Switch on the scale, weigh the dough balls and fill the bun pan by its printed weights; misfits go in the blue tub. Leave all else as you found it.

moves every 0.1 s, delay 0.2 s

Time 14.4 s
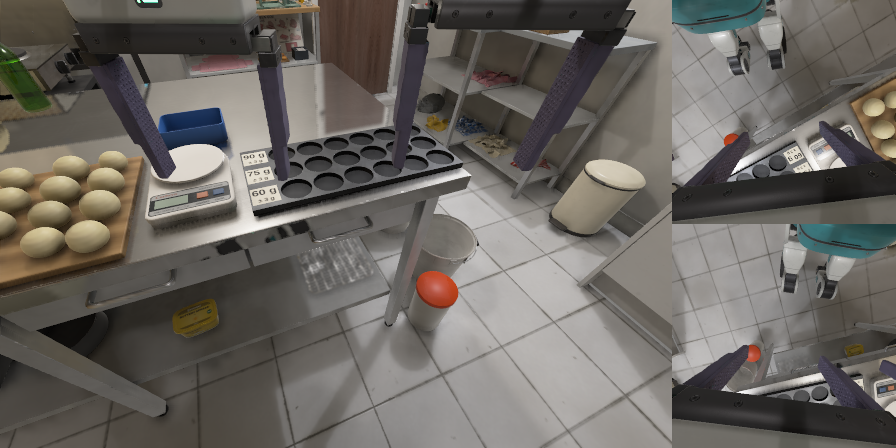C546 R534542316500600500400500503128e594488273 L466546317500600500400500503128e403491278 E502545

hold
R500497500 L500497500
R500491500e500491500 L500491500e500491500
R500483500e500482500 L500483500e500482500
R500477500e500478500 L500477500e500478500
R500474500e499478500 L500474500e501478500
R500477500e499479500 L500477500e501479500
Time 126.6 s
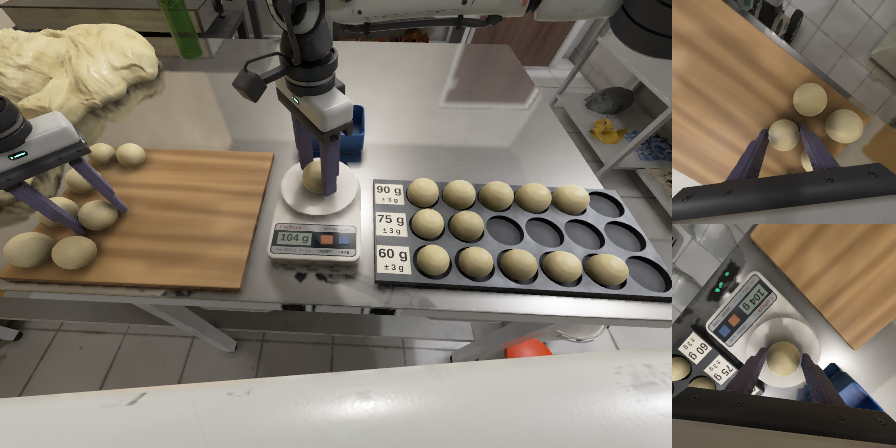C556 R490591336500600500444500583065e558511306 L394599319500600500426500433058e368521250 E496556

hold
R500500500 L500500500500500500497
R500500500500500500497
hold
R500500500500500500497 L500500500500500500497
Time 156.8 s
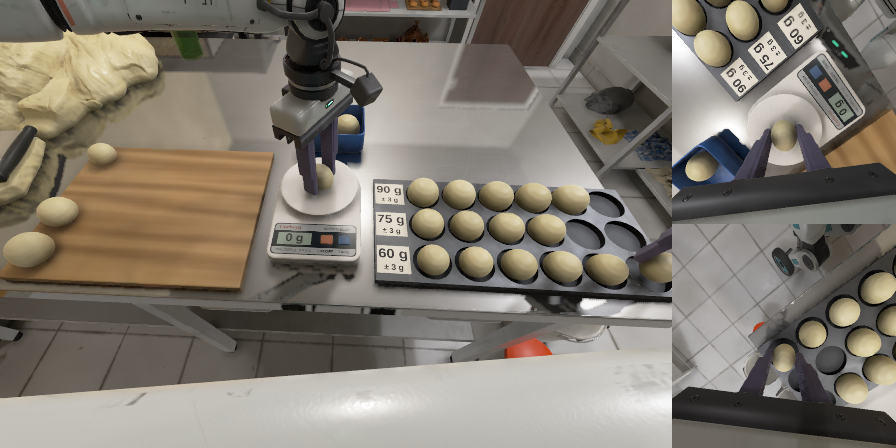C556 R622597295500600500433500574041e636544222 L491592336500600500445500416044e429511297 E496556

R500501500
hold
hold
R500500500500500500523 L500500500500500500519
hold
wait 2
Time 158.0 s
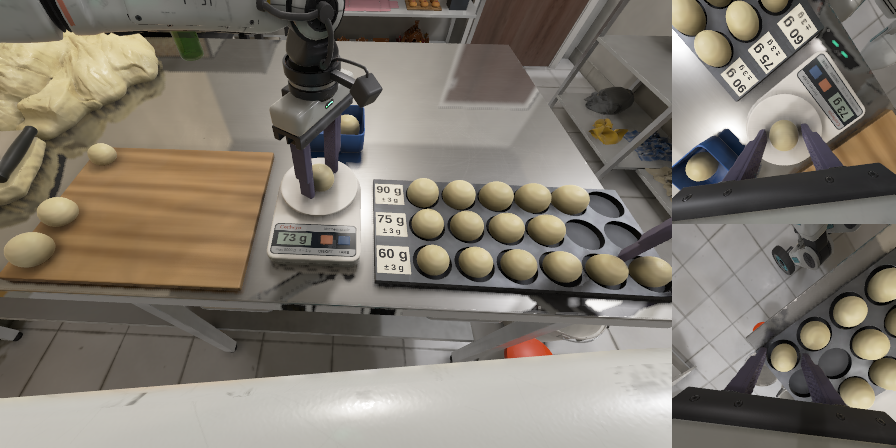C556 R623599295500600500433500575064e636544222 L491592336500600500445500416063e429511297 E496556

R491473503 L488475499
R479474506 L476479498500501500500
R465480511 L461488496
R456487514 L452496494499502500500
R452493515 L449500494e458498483
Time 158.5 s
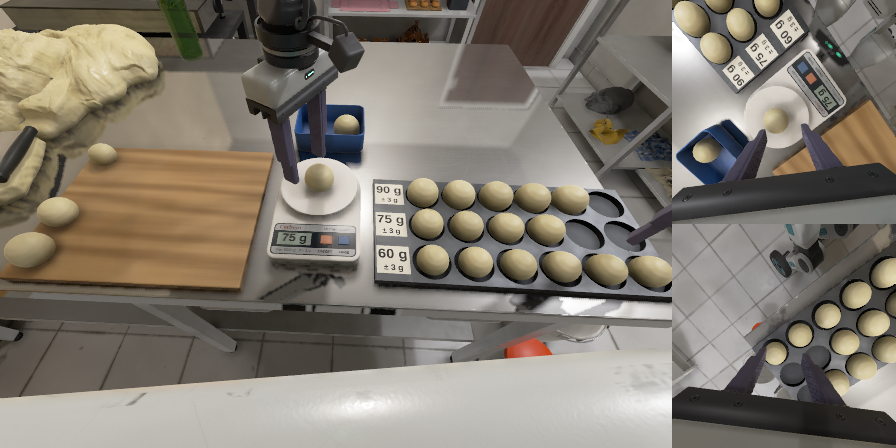C556 R616587297500600501433500575064e636541226 L483581335500600500445500417063e423507294 E496556

R451497516 L449502494500502501500e460499481
R451498516 L449502493e462502480
R451497515 L448502494499501501500e463504478
R451497516 L448502494499502500500e466505477
R451497516e483474542 L449502494
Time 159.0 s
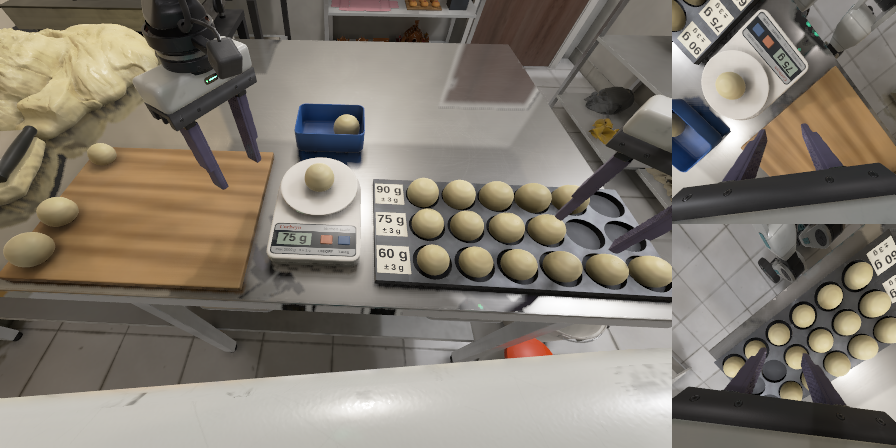C556 R589584306501600500433500575064e636529246 L455581331500600500442500418063e400506284 E496556

R450497516e479475542 L449502493500501501500
R450497516e474477542 L449501494500502501500
R451498516e471480540 L449502494
R452497517e468483538 L449502494499501501500
R451497517e465485536 L449502494500502501500
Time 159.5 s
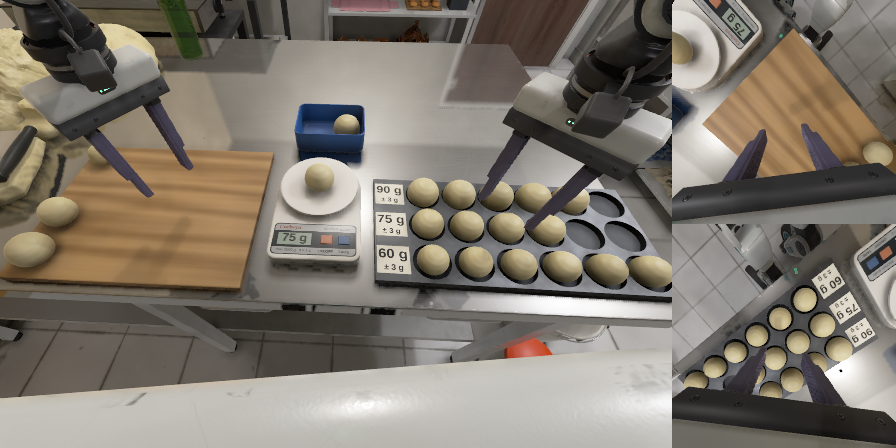C556 R561582314501600500433501575064e625515270 L426582328500600500439500421063e382510270 E496556

R451497516e462487533 L448502494
R451497516e461490530 L448502493500501500500
R451497516e458492528 L450502494499502500500
R451497516e457494525 L453502494499502501500
R451497516e456497522 L457502495
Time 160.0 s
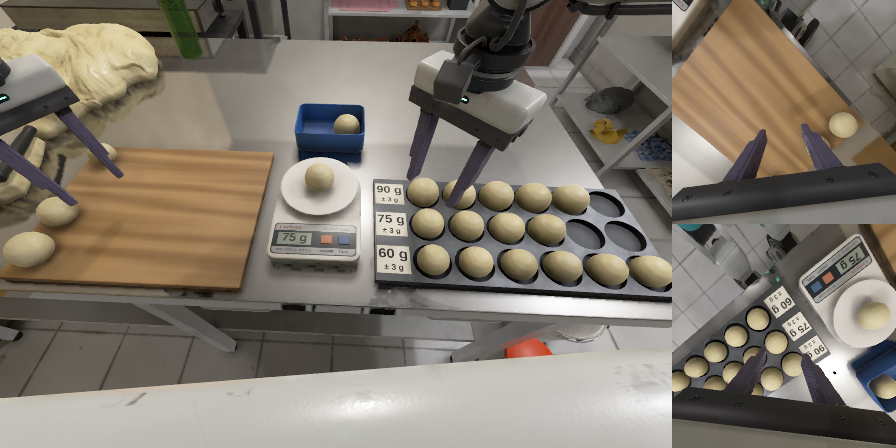C556 R534581323501600500433501575064e604507290 L397583324501600500437501423063e371515255 E496556

R451497516e455499519 L464503495500501501500
R452497516e455499515 L473505496
R454498515e455501512 L482506498
R459498513e460502508 L490505499
R466500511e466503505 L496503500
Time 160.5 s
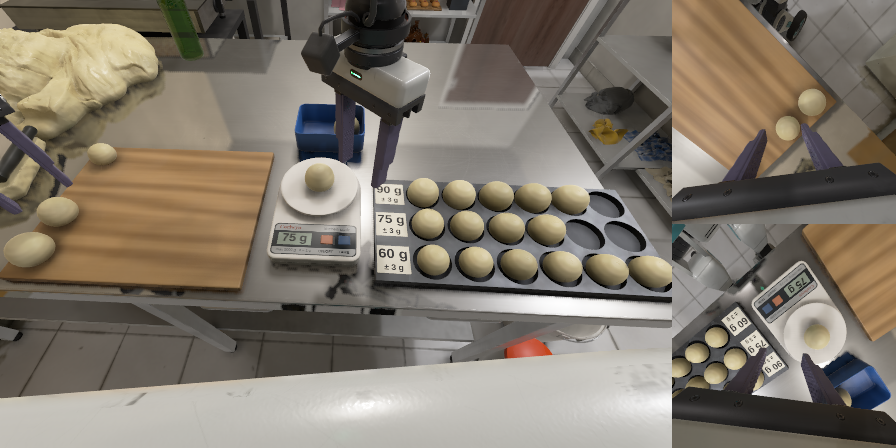C556 R506579331501600500433501575064e578505302 L378586321500600500435500424063e367519247 E496556

R475502509
R484504507
R491504504
R496502502
hold
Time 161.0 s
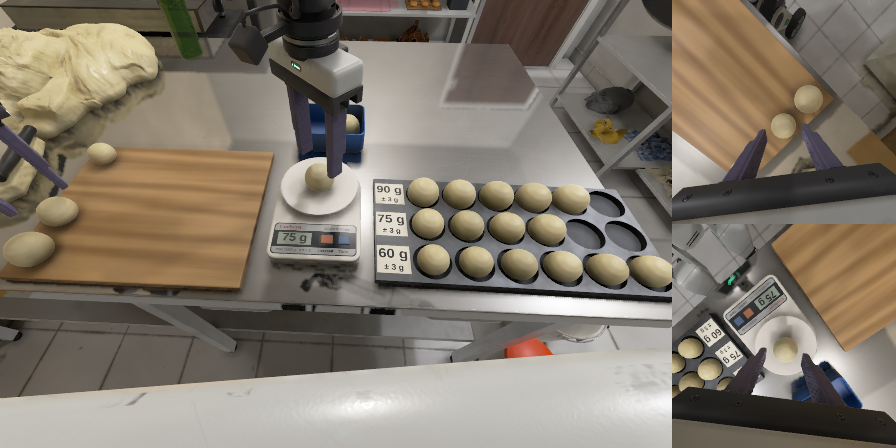C556 R491580336500600500433500575064e560507305 L376586321500600500435500424063e367519247 E496556

hold
R501508500500500500497 L501509500500500500497
R500517501 L501519500
R500520501 L500523500
R500517500500500500497 L500521500
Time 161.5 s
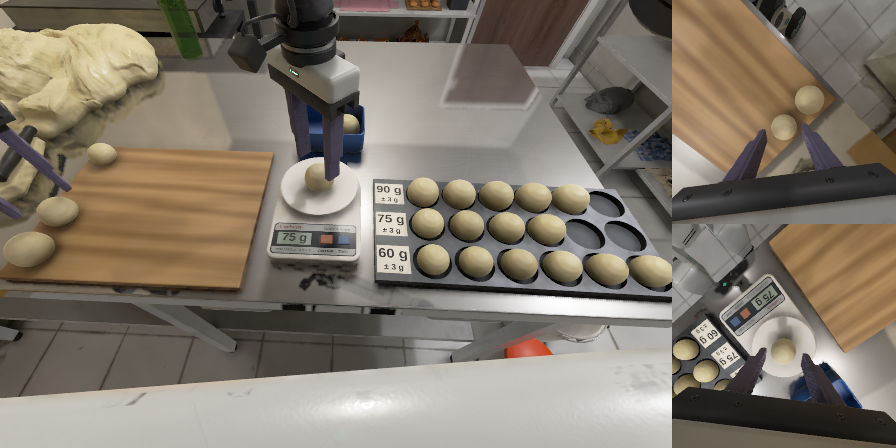C556 R491583336500600500433500575064e559508305 L376589321500600500435499424063e367520247 E496556

R500513499 L500516500501500500497
R500509500 L500511500
R500505500 L500506499
hold
hold
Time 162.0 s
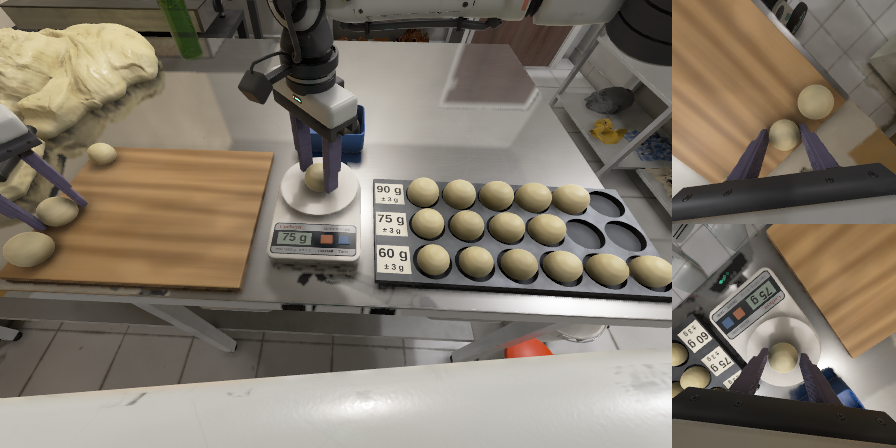C556 R491590336500600500433500575058e559512306 L376598321500600500435500424057e366523247 E496556

hold
R500500500500500500497 L500499500500500500497
hold
hold
hold
R500500500500500500497 L500501500500500500497
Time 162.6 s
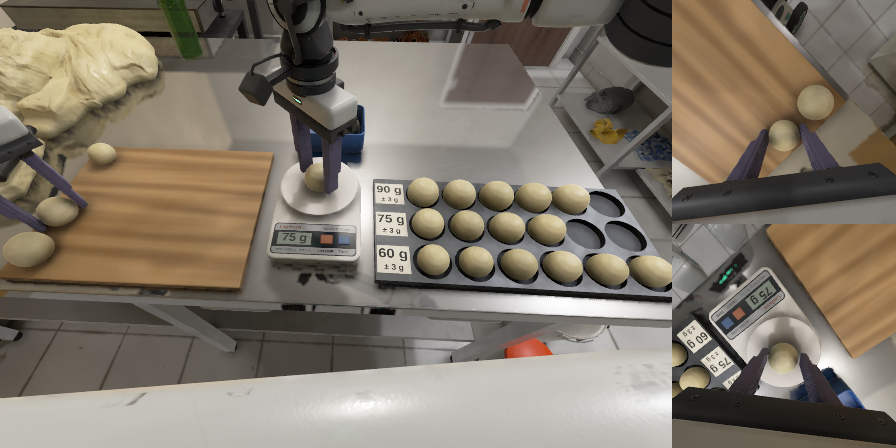C556 R491590336500600500433500575058e559512306 L376598321500600500435500424057e366523247 E496556

hold
R500500500500500500497 L500501500500500500497
hold
R500498501 L499499500
R500494501500500500497 L499495500
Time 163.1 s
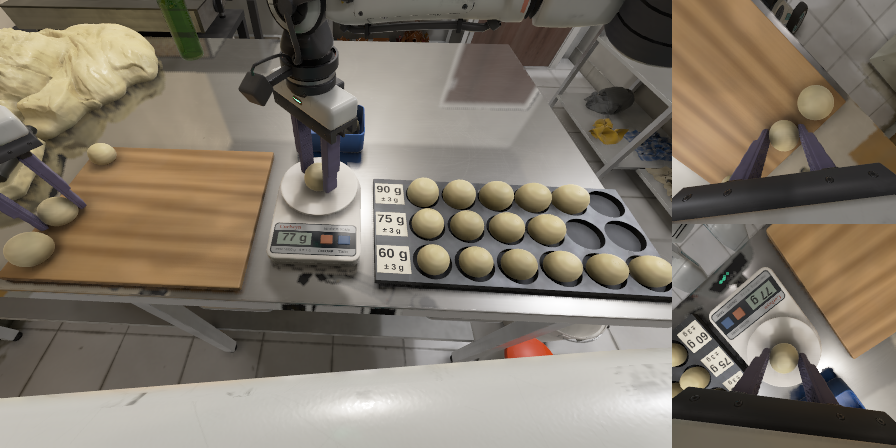C556 R491590336500600500433500575053e559512306 L376598321500600500435500424052e366523247 E496556

R506492499 L501487501500500500497
R516491496 L504478501
R529492494500500500497 L514474502
R541495492 L529475504
R548499490e547493490 L541482505499500500497e508487513
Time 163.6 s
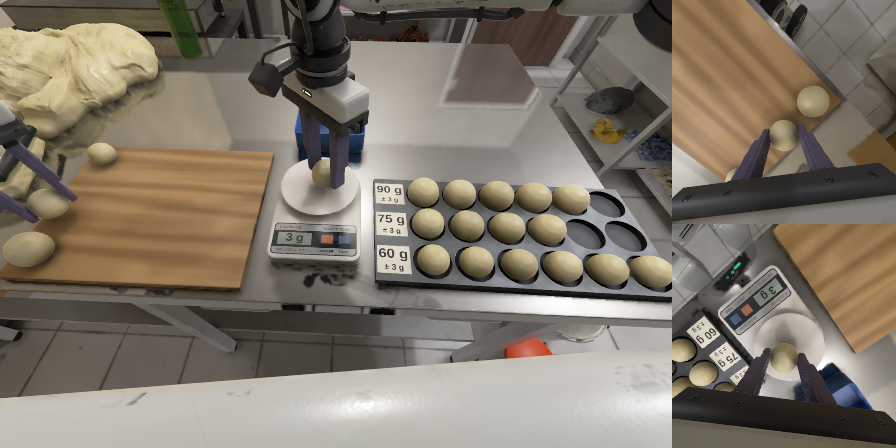C556 R496587335500600500433500575050e563510306 L377591321500600500435500424049e366522247 E496556

R551500490e548495486 L548491506e510487518
R553500489499500500497e549498483 L551499506e512490521
R553500489 L553501506
R553499489 L553501507500500499497
R553499489 L553502507
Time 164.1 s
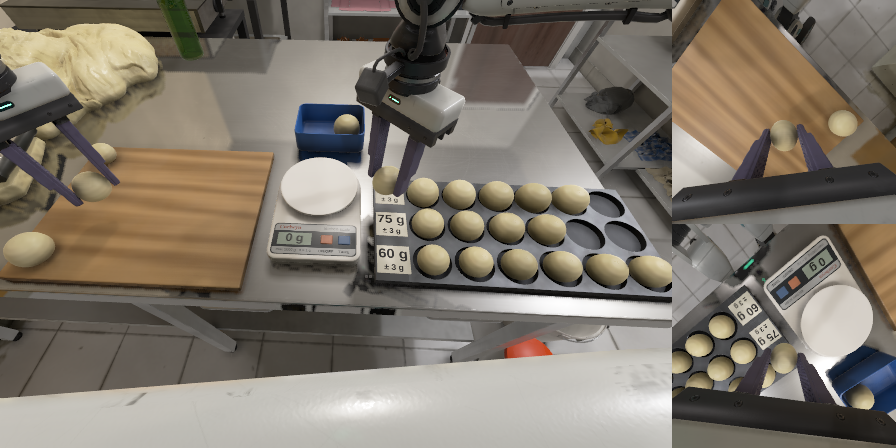C556 R523587330499600501433499575048e588508299 L402586324499600499435499424047e371516255 E496556

R553499490 L553502506
R553500490500500499497 L553501506e524490527
R553500489e535508466 L552501507
R553500489e532509464 L552500507
R553499489e530514463 L552501506501500500497
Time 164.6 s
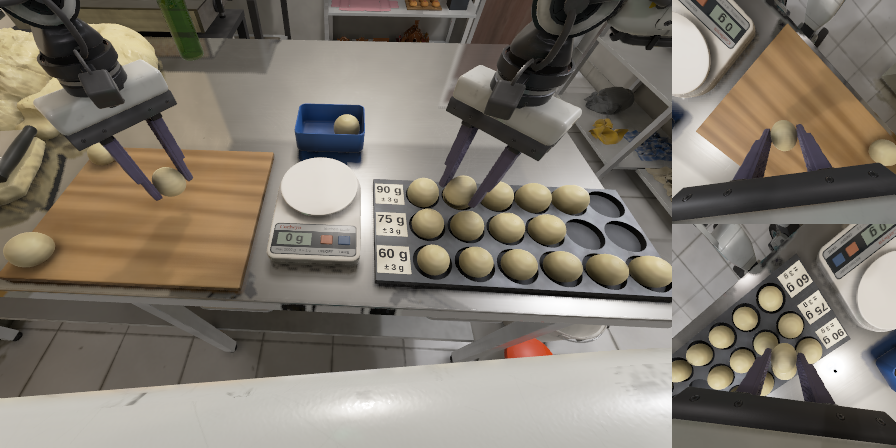C556 R550586325499600501433499574046e613512284 L429586328500600499435499424046e382512270 E496556

R553499489e526516463 L552501506
R553499490e522516463 L552501506
R552500489e518517464 L552502506500501499500
R552501490 L551501506
R550503491 L549501506
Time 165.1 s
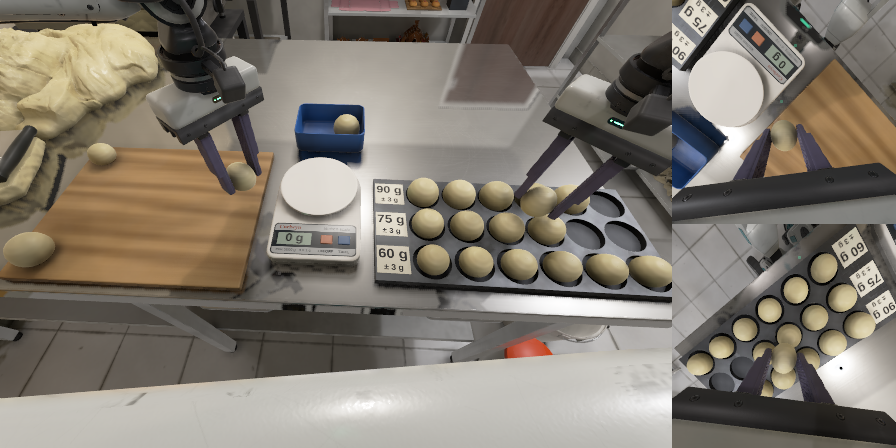C556 R580586319499600501433499574045e630520262 L458587332499600500435499424046e401508285 E496556

R543508492 L544502506
R533517494499500499500 L538502505
R521521496 L531503504
R509522498 L524505503
R502519500 L515507502
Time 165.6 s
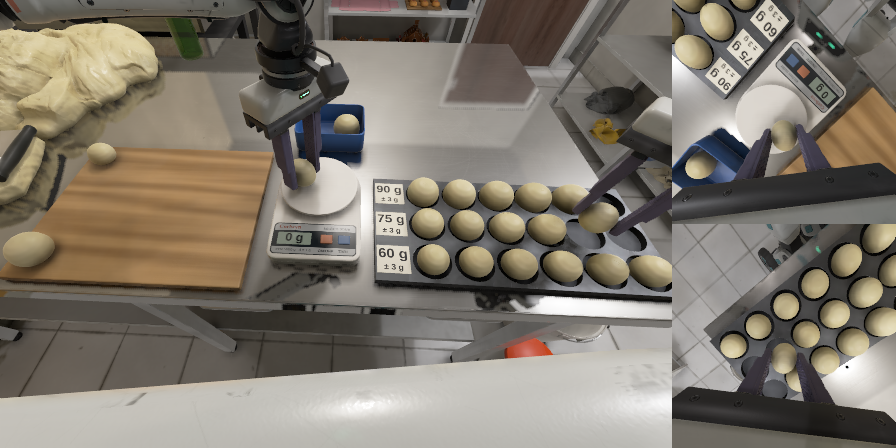C556 R604590314499600500433499574045e636529246 L483588335499600499435499424045e422510295 E496556

R500513500 L507508501
R500507500 L501506500
R500503500 L500502500
hold
hold
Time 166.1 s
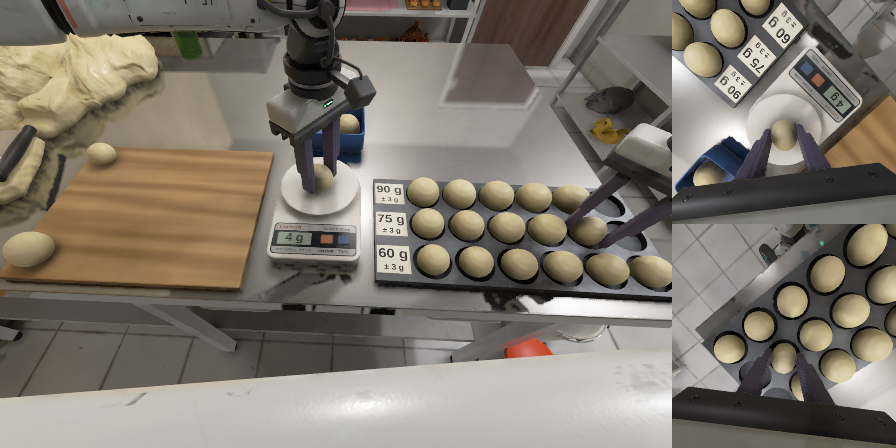C556 R607599313500600500433500574045e636531244 L491591336499600500435499424045e428512297 E496556

R500500500500500500519 L500501500500500500516
hold
hold
hold
hold
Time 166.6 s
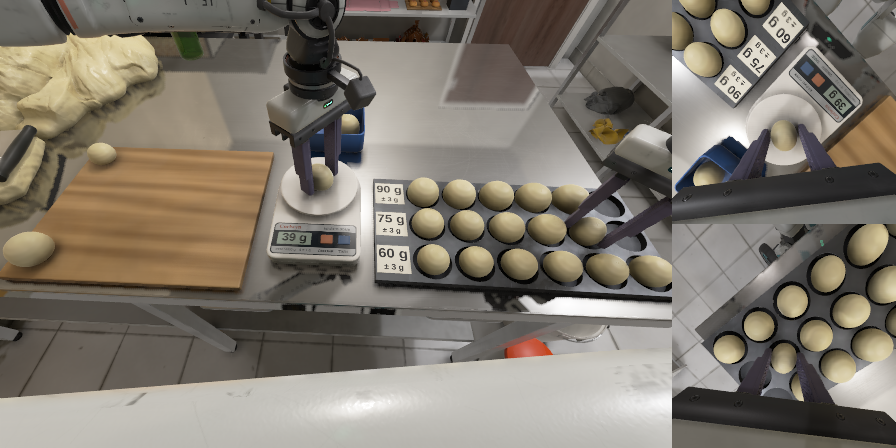C556 R607599313500600500433500574045e636531244 L491591336499600500435500424060e428512297 E496556

hold
R500495500 L500495500
R500488500 L500488500
R496480501 L496481501
R489473502 L489475502e493486495
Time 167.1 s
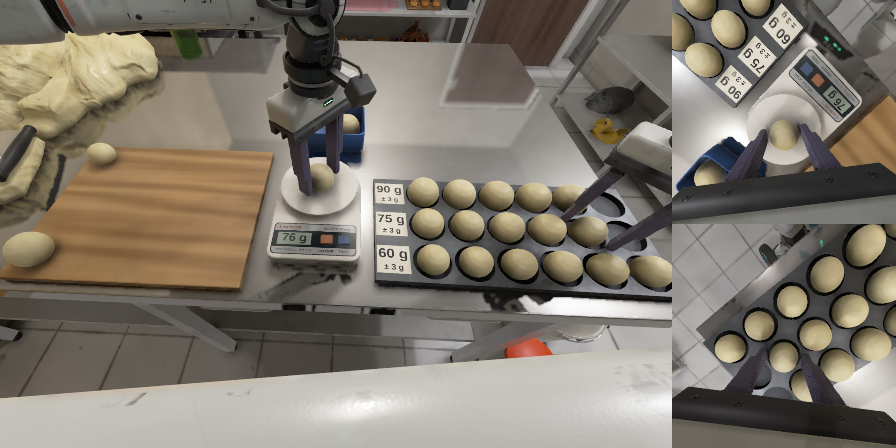C556 R607598313500600500433500574064e636531244 L491590336499600500435500424061e428512297 E496556

R477473505 L477478505e484486493
R463479508 L462488508501500501500
R453486510 L453497510
R449493510e487478533 L449501511
R448496510 L449503510501500501500
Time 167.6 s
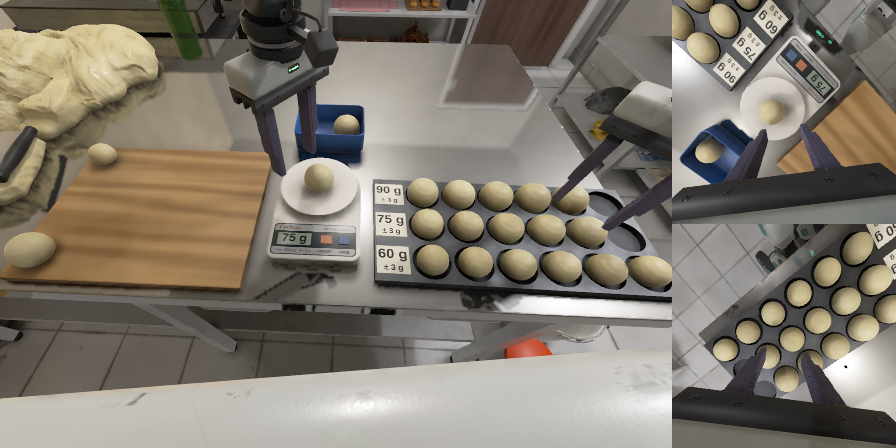C556 R594586316500600500433500574064e634526251 L478581339499600501435500424061e421507294 E496556

R448496510 L449503510501500502500
R448497510 L449502511
R449497511e474482534 L449503511501500502500
R449497510e471483533 L449503510
R449496510e467486533 L450502510
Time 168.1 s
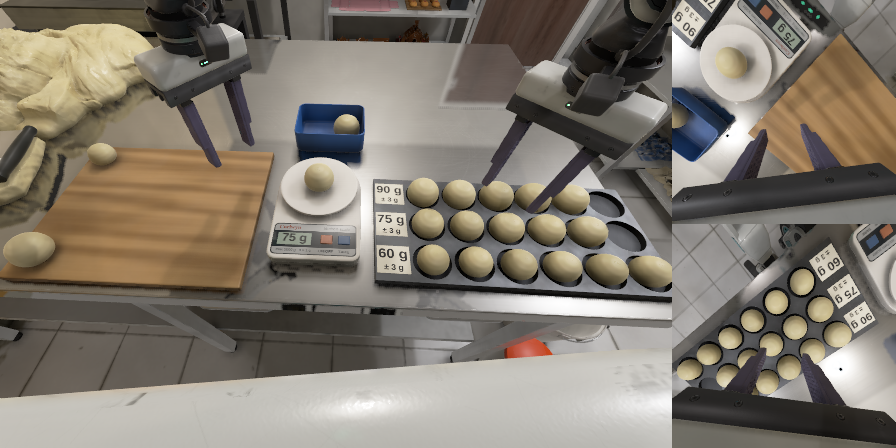C556 R565583322501600500433501574064e624515272 L449582344497600502435500424061e403509287 E496556

R448497510e465488531 L450503511501499501500
R448497511e462490529 L449504511501499502500
R449496511e460491526 L449503510501500502500
R449496510 L450502510
R448496510 L450502510501500501500
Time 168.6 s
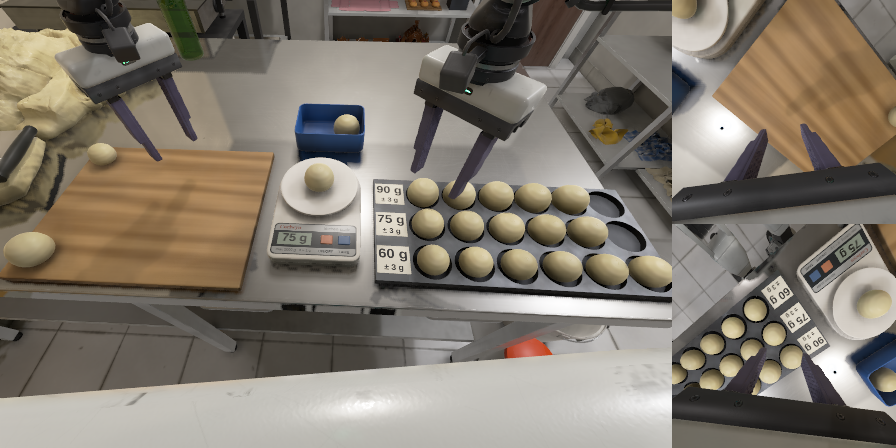C556 R536581327501600499433501574064e604507290 L421584350495600504435500424061e392512281 E496556

R448497510 L450502511501500502500
R450497511 L450503511501500502500e496503496
R452497510 L453503510
R456497509 L458502509501500502500
R464499507 L465504507
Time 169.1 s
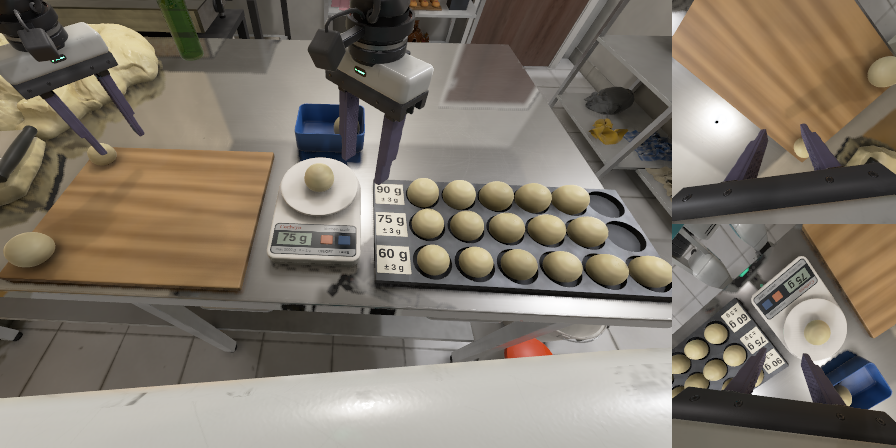C556 R508579333501600499433501575064e578505302 L393585355494600505435500424061e387516277 E496556

R473502506 L474505506501500501500
R481504505 L483506504
R490504503 L490505502501500501500
R497502501 L496502501
hold
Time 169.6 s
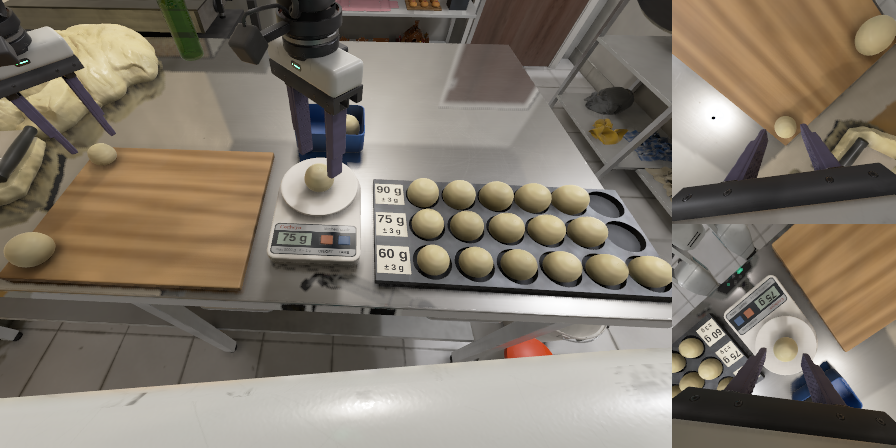C556 R491580336501600499433501574064e560507305 L378588358493600506435500424061e388519279 E496556

R500500500
hold
R500505500500500500497e500498499 L499505500500500500497
R500513500 L499513501
R500518501 L498518501
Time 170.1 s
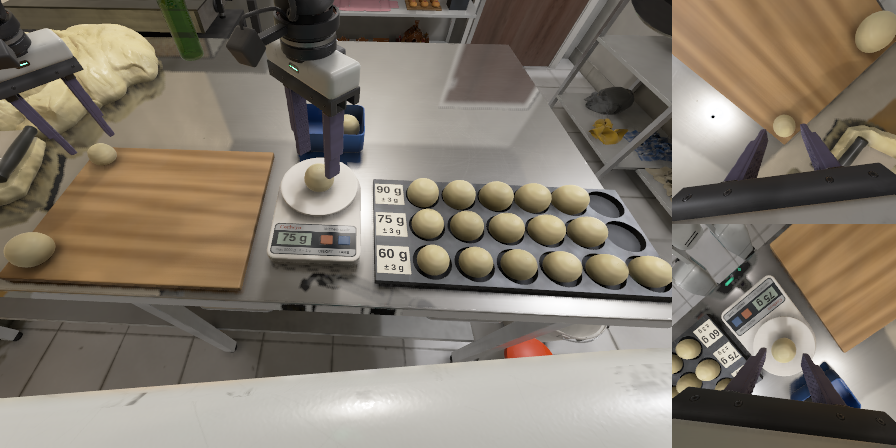C556 R491580336500600500433500574064e559507305 L377588359492599507435500424061e388519279 E496556

R500519500 L499519501
R500516500500500500497 L500515500500500500497
R500512500 L500511499
R500507500 L500507500500500500497
hold
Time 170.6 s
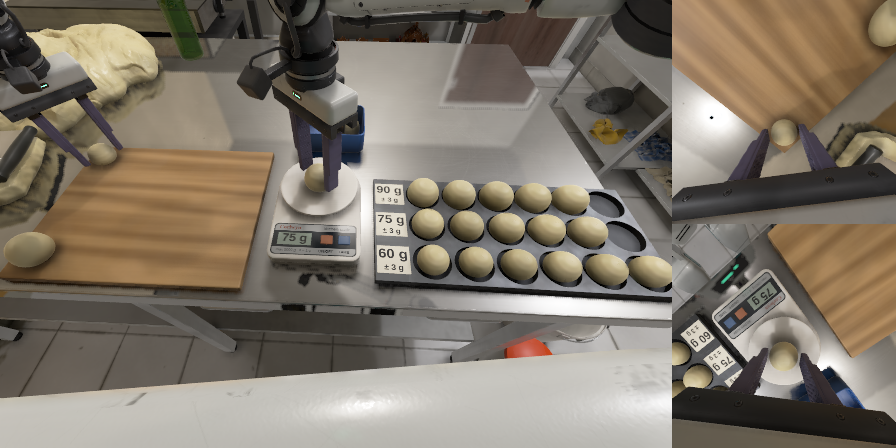C556 R491590336500600500433500574058e559510306 L377597359492599507435500424055e388523280 E496556

hold
hold
R500500500500500500497 L500500500500500500497
hold
L500500500500500500497
R500500500500500500497
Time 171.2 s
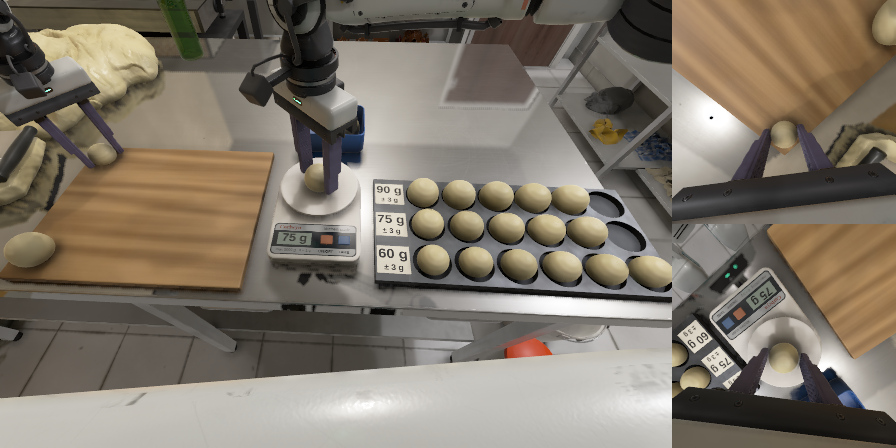C556 R491591336500600500433500574058e559511306 L377598359492599507435500424049e388524280 E496556

L500500500500500500497
R500500500500500500497
hold
L500500500500500500497
R500500500500500500497
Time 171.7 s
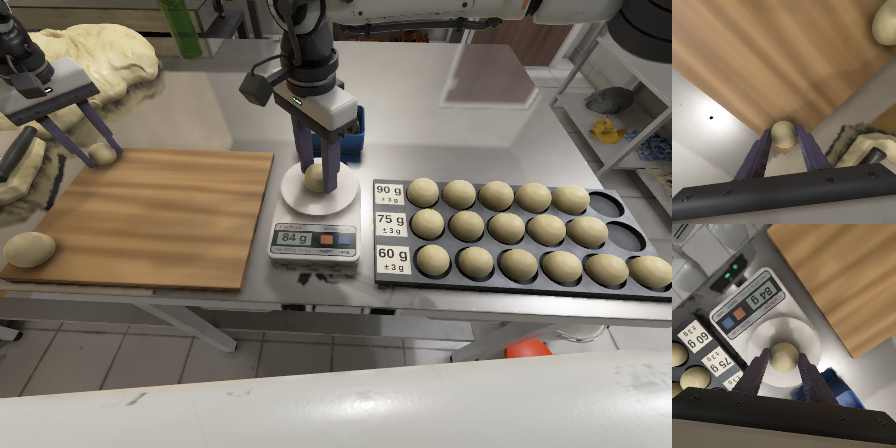C556 R491591336500600500433500574052e559511306 L377598359492599507435500424045e388524280 E496556

hold
R500498500 L500498500
R500495500 L500495500500500500497
R505492499500500501497 L502488500
R515491498 L506480499
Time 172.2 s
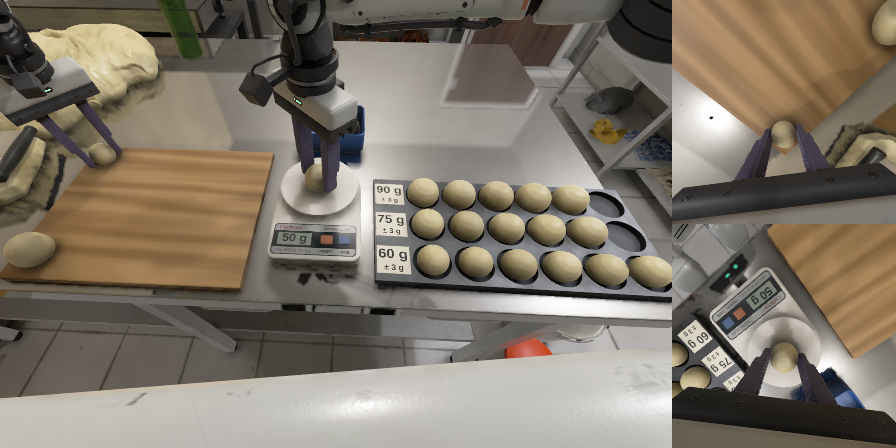C556 R491590336500600500433500574050e559511306 L377598359492599506435500424043e388524280 E496556

R527492496 L517477496
R538496493 L531481493
R546499491500500499497 L543488491500500500497
R549499491 L549495491e500489496
R550499491e546496484 L550499490e504489501
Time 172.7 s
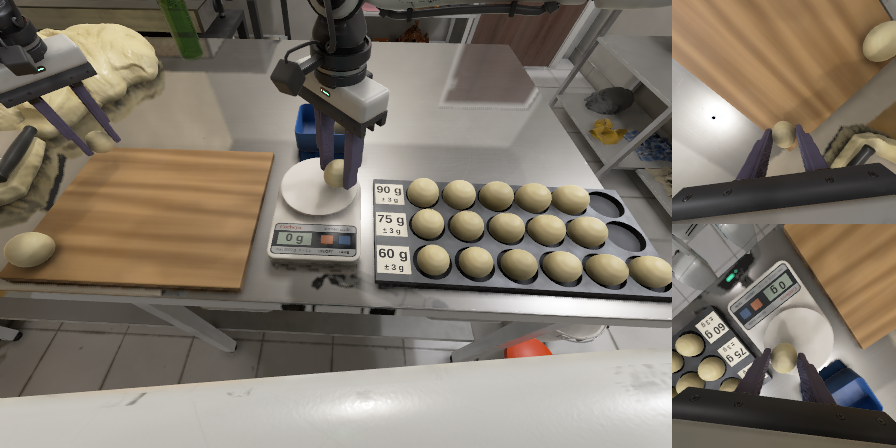C556 R500587335499600500433499574048e571509305 L382590358492599507435500424041e387519278 E496556

R551500491e545498481 L551500489
R551500491e544500478 L552500489
R551499490499500500497 L552500490
R551499490 L551499490
R551500491 L551499489
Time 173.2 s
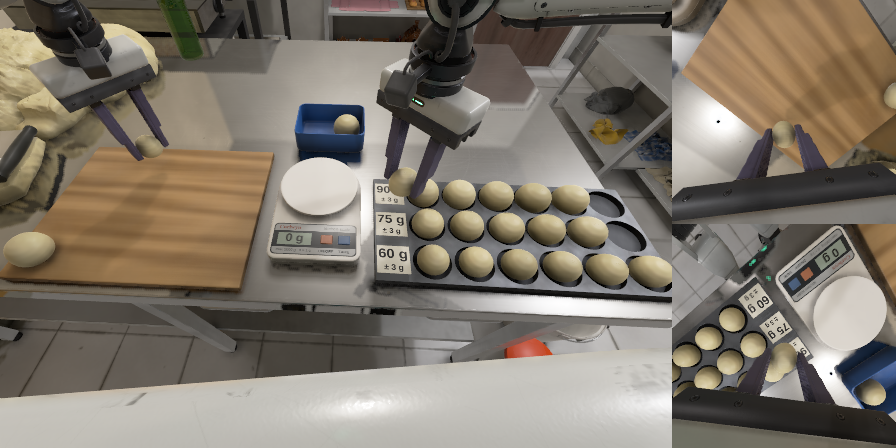C556 R530587329499600501433499574047e597507295 L412588352491599507435500424040e389514278 E496556

R551500491 L552500489500500499497
R551500491 L552500490
R551499490e530509466 L551500490e526493514
R551499491 L551500490
R551500491 L551500489
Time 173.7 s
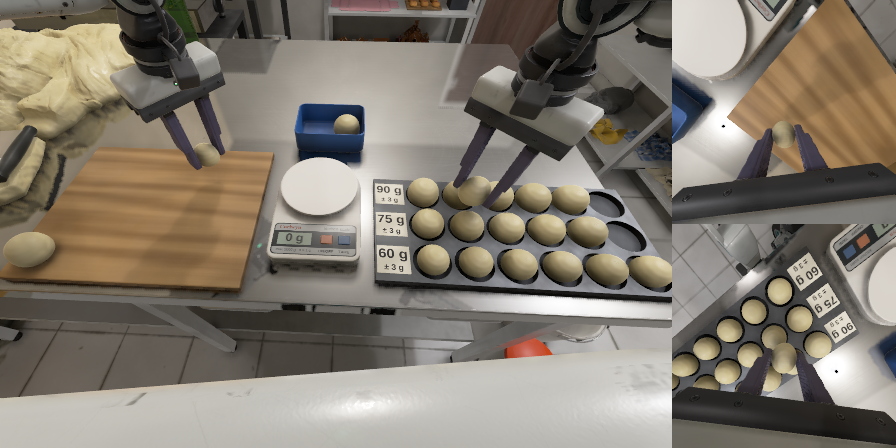C556 R559586324499600500433499574045e619513278 L441588346492599507435500424040e398511285 E496556

R551500491 L552500489
R551499491 L550500490
R551499491 L547500491
R551499491 L542500491
R551500491 L536501492e528498506
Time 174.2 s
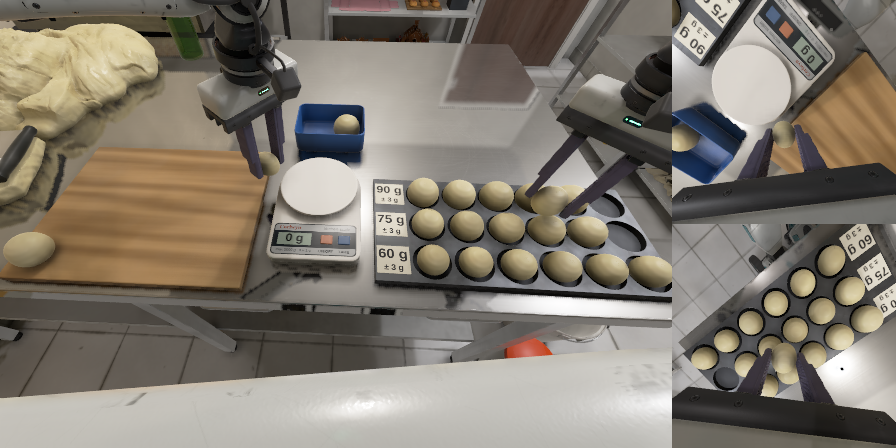C556 R585586319499600500433499574045e632522258 L467588341492599507435500424039e415509293 E496556

R549501491 L530503494e524499504
R547504492 L524505496
R539510494 L516506497
R529517495 L507507499
R518521497 L501506500
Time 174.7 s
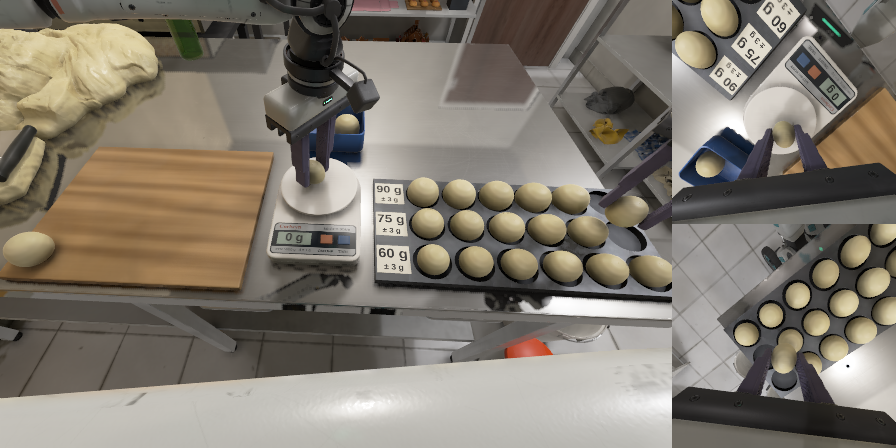C556 R615587314499600500433499574045e636531243 L489589337492599507435500424039e430509296 E496556

R507521499 L499503500
R502518500
R500513500
R500507500
hold
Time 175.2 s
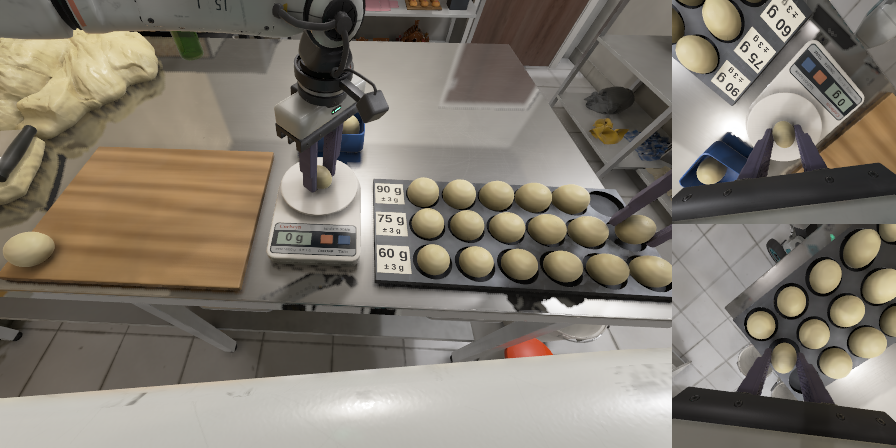C556 R624597313499600500433500574045e637534239 L491591336492599507435500424039e431510296 E496556

hold
hold
R500500500500500500516 L500500500500500500528
hold
hold
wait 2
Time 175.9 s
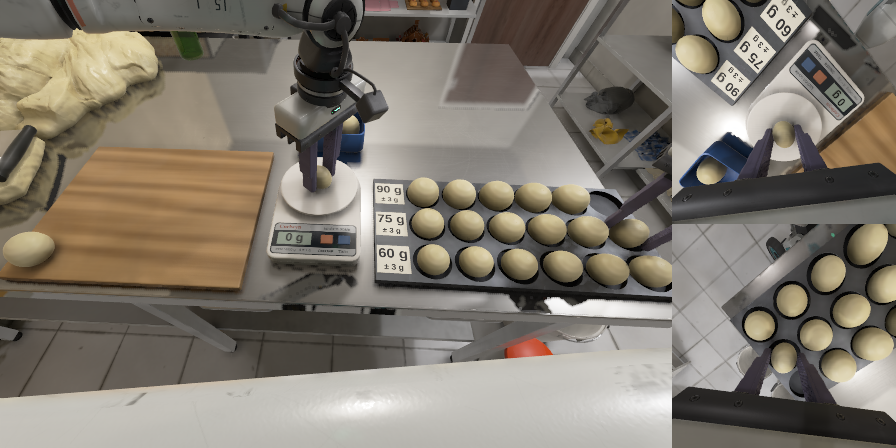C556 R624599313500600500433500574049e637534239 L491591336492599507435500424039e431510297 E496556

hold
hold
hold
R500496500 L501496499
R500489500 L501488499
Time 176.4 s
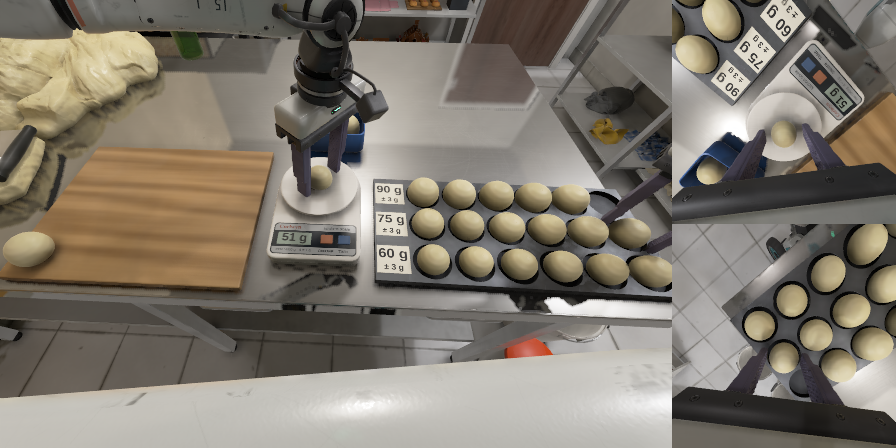C556 R624599313500600500433500574061e637534239 L491591336492599507435500424067e431510297 E496556

R496481501 L496481498
R491474502 L487478495
R479473504 L474482491
R465479506 L460491488499500499500
R456487508 L452497487
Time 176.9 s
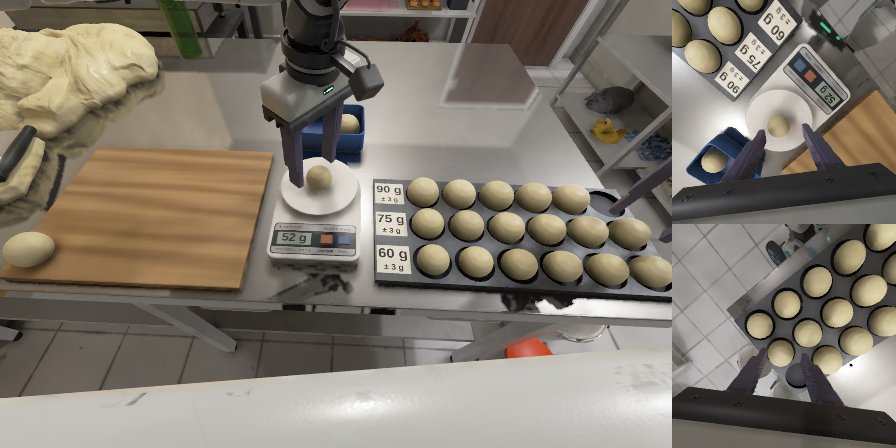C556 R621590313499600500433500574061e637533240 L487583335492599507435500424067e428506295 E496556

R452493509500500500500e495483523 L449501486498500499500e453497481
R450497509e493480525 L449502486
R450497509 L449501485
R450498509 L449502485498499500500
R450497509 L449502486498499499500
